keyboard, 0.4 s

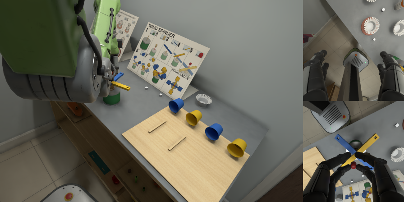R -130 399 656, 1 100 -1, -38 1 93, 7, tips 18 -12 145, 18 11 144, -18 13 146, -18 -14 146. L -427 334 771, 0 100 0, 100 0 8, 126, tips 18 74 147, 18 -74 147, -18 -74 147, -18 74 147. Base. Camera 568, 8 63 77, 99 -12 0

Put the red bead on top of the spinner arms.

R> a11 f11 w6 x7 thumb 0 9 -4 index 0 -14 -6 middle 0 -14 -7 ring 0 14 -7
